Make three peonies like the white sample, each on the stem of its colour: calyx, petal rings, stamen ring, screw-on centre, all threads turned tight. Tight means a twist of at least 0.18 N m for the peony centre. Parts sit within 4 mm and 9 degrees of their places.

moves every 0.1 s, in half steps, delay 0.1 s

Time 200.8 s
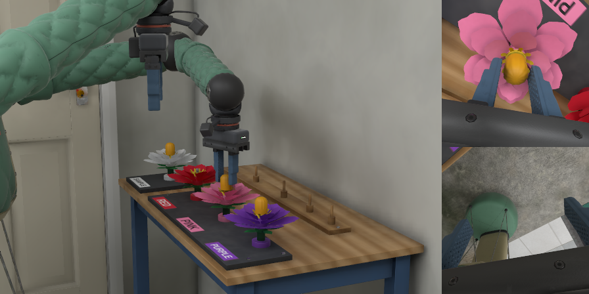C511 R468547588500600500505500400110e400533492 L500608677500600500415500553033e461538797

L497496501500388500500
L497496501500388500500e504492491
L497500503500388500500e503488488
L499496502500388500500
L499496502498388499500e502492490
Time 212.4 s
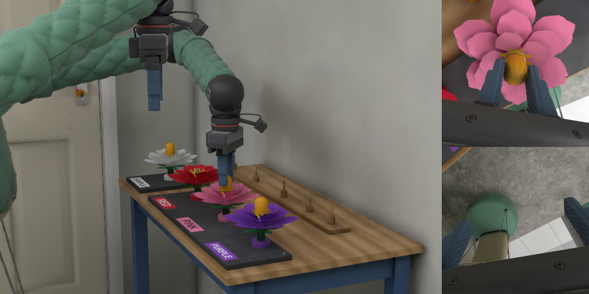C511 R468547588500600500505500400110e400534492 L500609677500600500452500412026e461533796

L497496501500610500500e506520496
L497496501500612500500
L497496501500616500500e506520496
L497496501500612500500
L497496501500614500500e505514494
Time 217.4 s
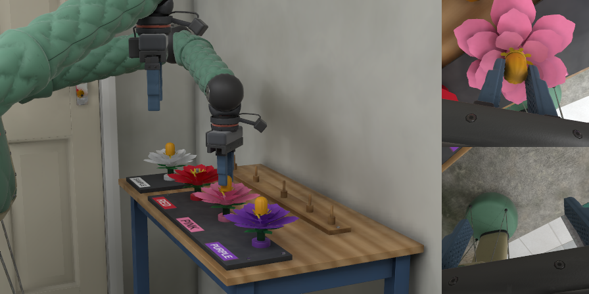C511 R468547588500600500505500400110e400534492 L500608677500600500452500412026e461533796

L499498502500612500500e506520496
L497498501500612500500
L497498501500612500500e506516492
L497498501500612500500
L497498501500614500500e506516492
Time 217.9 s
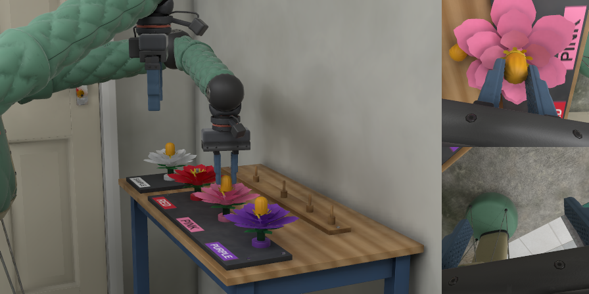C511 R468547588500600500505500400110e400533492 L500608678500600500400500509026e461538797

L497498501500612500500
L497498501500612500500e506516492
L497498501500612500500
L497498501500612500500e506516492
L497498501500610500500
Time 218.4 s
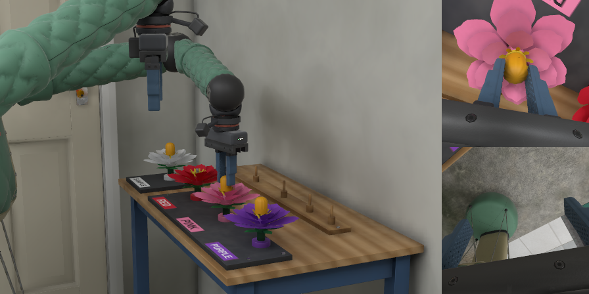C511 R468547588500600500505500400110e400534492 L500609677500600500449500586026e461540797

L497498501500612500500e506514492
L497498501500614500500
L497498501500612500500
L497498503500612500500e505516494
L497498503500606500500
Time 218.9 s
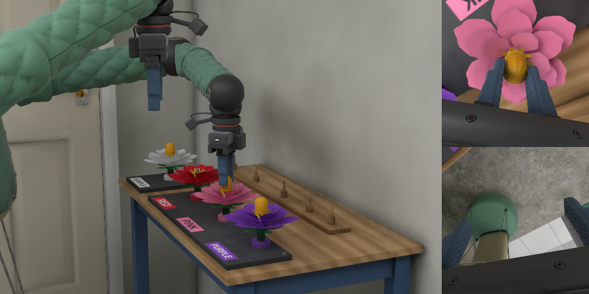C511 R468547588500600500505500400110e400534492 L500609677500600500547500588026e461543797

L497498503500566500500
L497498503500524500500
hold
hold
L497498503500456500510e504498491
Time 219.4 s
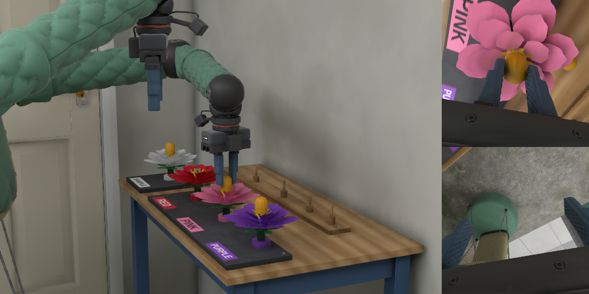C511 R468547588500600500505500400110e400533492 L500609677500600500584500554026e461544798

L497498503500412500507
L497498501500394500500e505496489
L499498502500392500500
L499496502500392500500e503496493
L499498502500394500500
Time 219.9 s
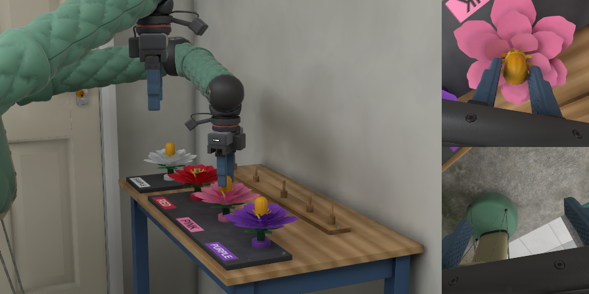C511 R468547588500600500505500400110e400533492 L500609677500600500520500598033e461542797

L499496502501394498500e504496491
L497498501500394500500
L497496501500394500500e503494493
L497498503500394500500
L497496501500392500500e503494493
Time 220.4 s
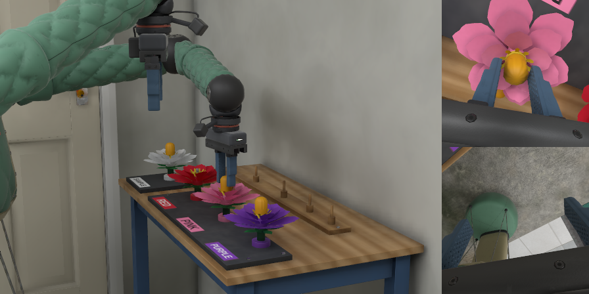C511 R468547588500600500505500400110e400533492 L500609677500600500429500571033e461539797

L497496501500394500500
L499496502500396500500e503496493
L499498502500394500500
L499498502500392500500e503494493
L497498501500392500500
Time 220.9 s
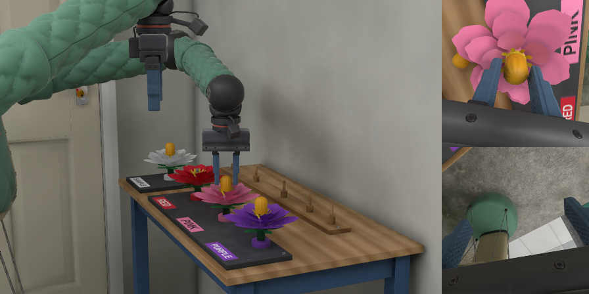C511 R468547588500600500505500400110e400533492 L500609677500600500402500480033e461537796

L497496501500396500500e503488488
L497496501500394500500
L497496501498392499500
L497498503498394499500e503496493
L498498504500396500500
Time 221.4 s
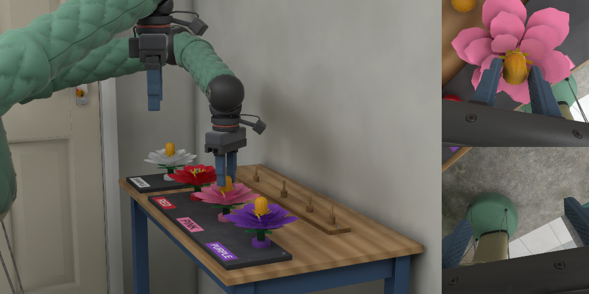C511 R468547588500600500505500400110e400534492 L500609677500600500454500411033e461534796

L497496501500408500481e504492491
L497498501500480500500
L497496501500558500500e505512494
L497496501500596500500
L497496501500604500500e506522496
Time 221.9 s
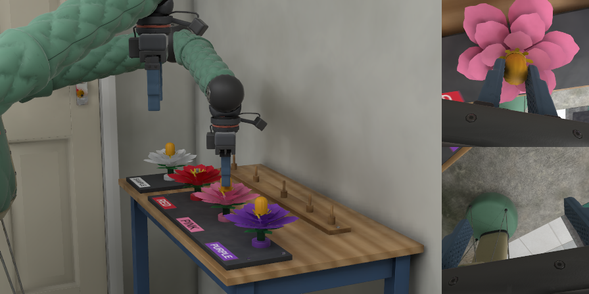C511 R468547588500600500505500400110e399533492 L500609677500600500489500401026e461532796

L497496501500602500500
L497496501500600500500e506514492
L497496501500602500500
L497496501500602500500
L497496501500604500500e506520496
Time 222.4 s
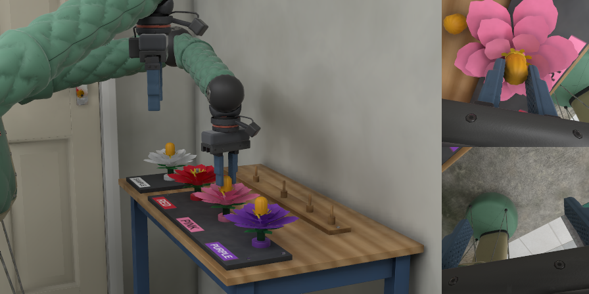C511 R468547588500600500505500400110e400534492 L500609677500600500413500450026e461536796

L497496501500602500500
L497496501500600500500e506512492
L497496501500602500500
L497496501500602500500e505512494
L497496501500602500500
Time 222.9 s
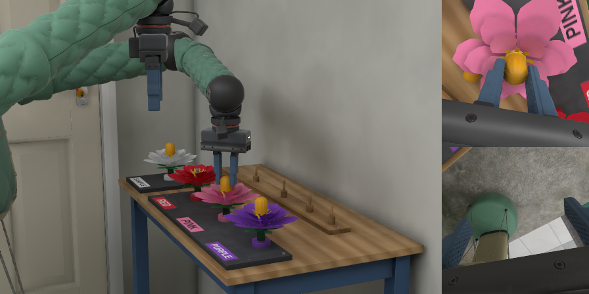C511 R468547588500600500505500400110e399534492 L500609677500600500409500541026e461539797

L497496501500600500500
L497496501500602500500e505514494
L497496501500602500500
L497496501500602500500
L497496501500600500500e504514495
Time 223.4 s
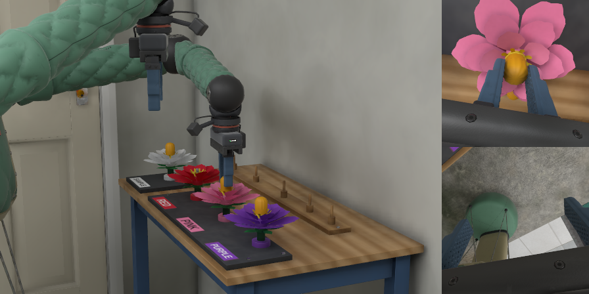C511 R468547588500600500505500400110e399533492 L500609677500600500490500599026e461542797

L497496501500594500500
L497496501500558500500
L497496501500522500500
hold
hold
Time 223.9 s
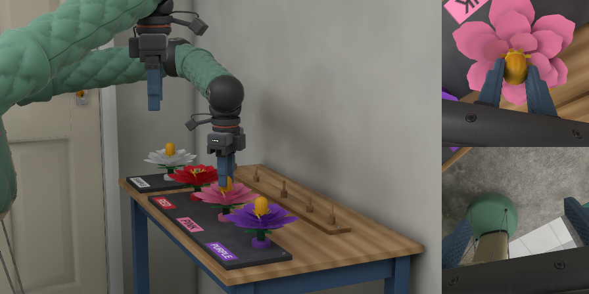C511 R468547588500600500505500400110e399533492 L500609677500600500542500591026e461543797

L497496501500530500500
L497496501500556500500e504504491
L497496501500544500500
L497496501500518500500
hold
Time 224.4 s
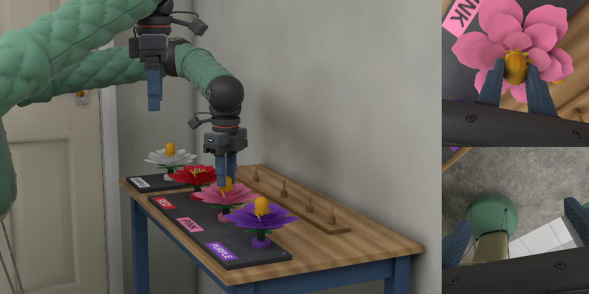C511 R468547588500600500505500400110e400534492 L500609677500600500564500577026e461543797

hold
L499496502498502499510
hold
hold
hold
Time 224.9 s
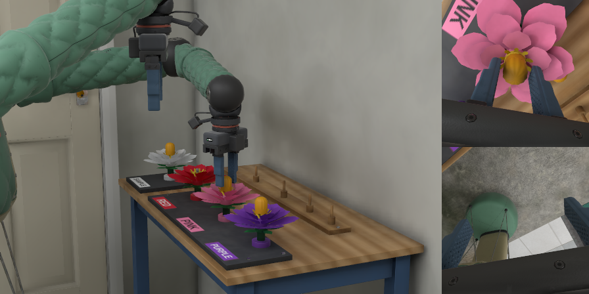C511 R468547588500600500505500400110e400534492 L500609677500600500566500575036e461543797

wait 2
L497492501
L497484501
L497472501
L499466502500496500500
L506470507500478500500
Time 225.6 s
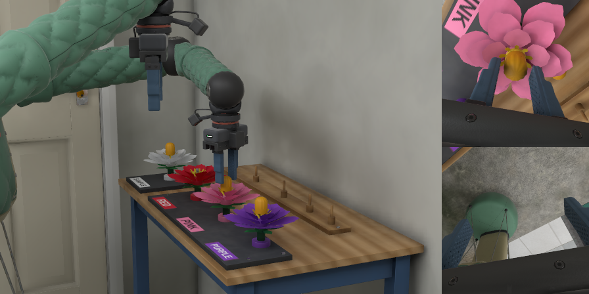C511 R468547588500600500505500400110e400534492 L500605677500600500566500575036e461541798

L516478512500456500510
L531484519500432500500e502492496
L543492526500416500500e502490496
L556498532500408500500e501494498
L560506537500410500500
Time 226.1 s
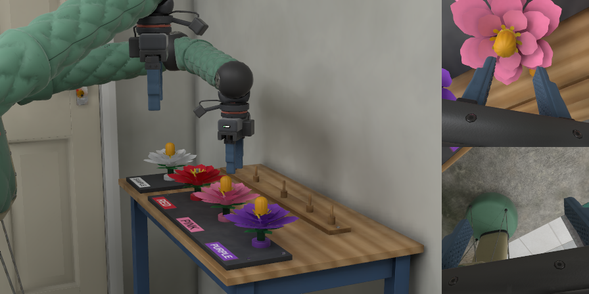C511 R468546588500600500505500400110e400533492 L507601681500600500524500597046e460538798

L559514534500408500500
L550524530500412500500e505514494
L534536522501424498500
L518540513501442498500
L508546506501466498500
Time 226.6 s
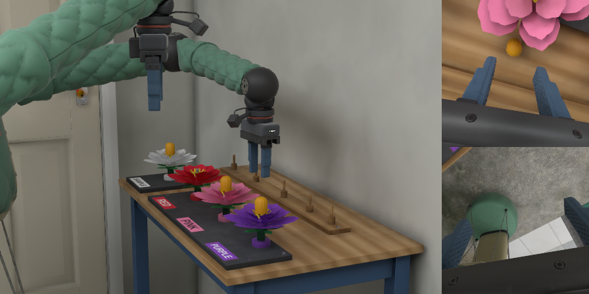C511 R468547588500600500505500400110e400534492 L521607689500600500448500585046e460540799

L501548503
L497546501e510528487
L497538501e507520490
L497526501
L497518503
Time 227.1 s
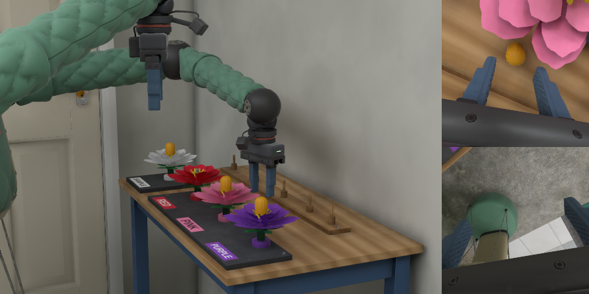C511 R468546588500600500505500400110e399533492 L522619689500600500435500576046e461545799

hold
hold
L497498501
hold
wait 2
L499508502
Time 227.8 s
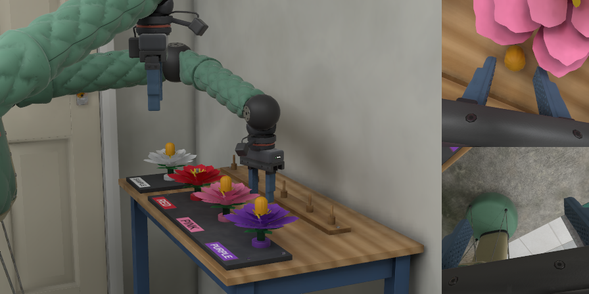C511 R468547588500600500505500400110e400534492 L522622689500600500436500577046e461547798

L499518502497500501500
L499528502
L499528502
L497522501
L497514501
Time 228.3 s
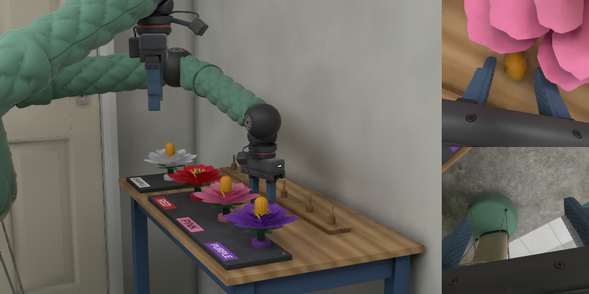C511 R468547588500600500505500400110e400534492 L522629689500600499436500577046e461550798

L497506501
hold
hold
L499496502500500500471
hold
hold
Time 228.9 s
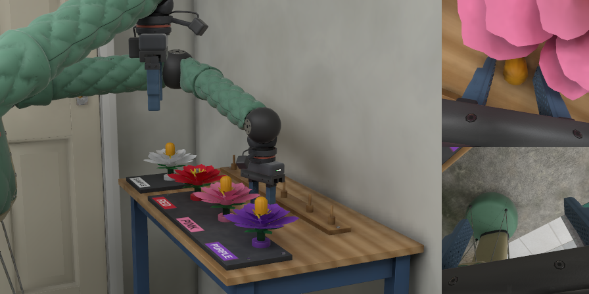C511 R468547588500600500505500400110e400534492 L522630689500600500436500577042e462552798

hold
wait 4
L497488501
L497474501
L497456501e504482491
L497440503e504474491
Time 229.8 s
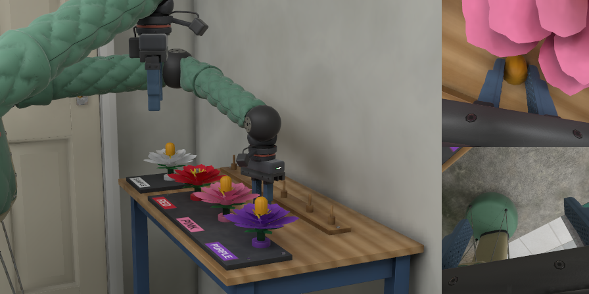C511 R468547588500600500505500400110e400534492 L522628689500600499436500577026e461551798

L499420502e501466494
L499412502500496500500e498462495
L494430504500478500500
L490458507500456500500
L485476513500434500500
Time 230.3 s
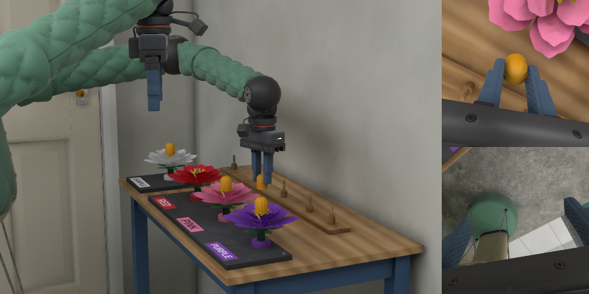C511 R468547588500600500505500400110e400534492 L522610689500600500431500572026e460541799

L478480519500418500500e493486510
L470482526500414500500e487482518
L464484530500412500500e486488522
L459488532499412502500e484496526
L455486536499410502500e480492530
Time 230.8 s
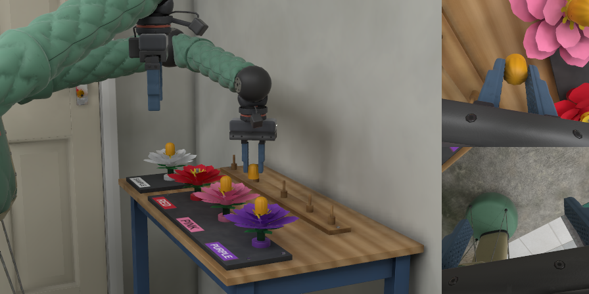C511 R468547588500600500505500400110e399534492 L516605694501600500400501509026e456536805

L452490537500412500500e476490533
L450492541500412500500e472490538
L450494541499414502500e473494536
L449494540499412502500e473496534
L449496540500412500500e472496533
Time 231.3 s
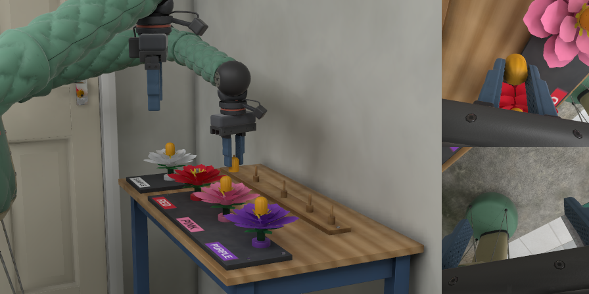C511 R468547588500600500505500400110e399533492 L504603704501600500426500433026e447532817

L450496541500412500500e469494534
L450498541499410502500e470498532
L454498538499412502500e470494532
L457500535500412500500
L462498531500412500500
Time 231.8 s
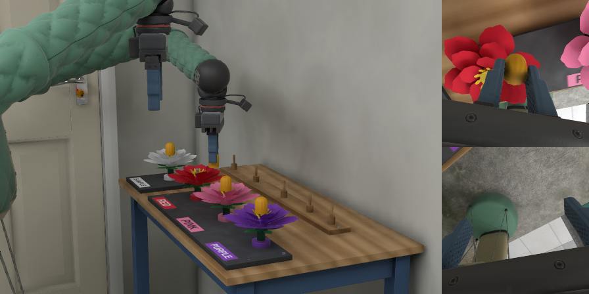C511 R468546588500600500505500400110e399533492 L491603715500600500499500400026e437529828

L466500526499410502500e480500519
L472500522499412502500e485498513
L476502520500412500500e485496513
L479502517500414500500e490498508
L486504511500428500500e497500503
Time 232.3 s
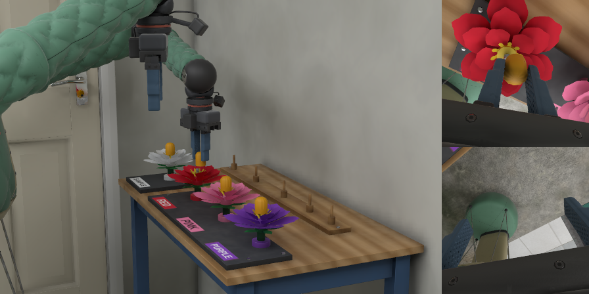C511 R468547588500600500505500400110e399534492 L482604721500600500577500437026e430528835

L492504507500444500500
L497502503500468500500
L497498501500488500500
hold
hold
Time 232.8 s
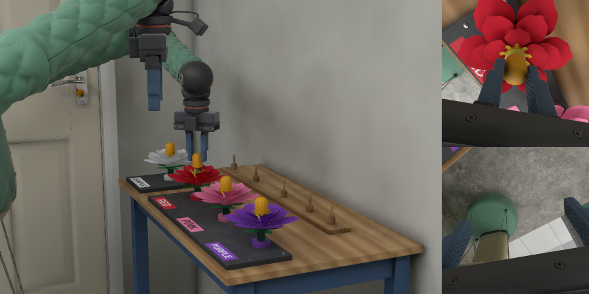C511 R468547588500600500505500400110e399534492 L481605722500600500594500467026e429528835

hold
L499498502
L499502502
L497506501
L497508501
L497508501
